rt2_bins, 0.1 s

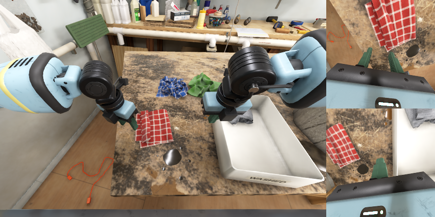R 442 -167 154, 21 0 -98, 1 -100 0, 0. L 453 128 109, 9 -14 -99, -44 -89 9, 48. Base. Head 0 47. Camera 184 0 484, 68 0 -73, 0 -100 0

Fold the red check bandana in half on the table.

0 128 128 128 128 128 128 251 129 128 127 127 125 120 158 128 128 128 128 128
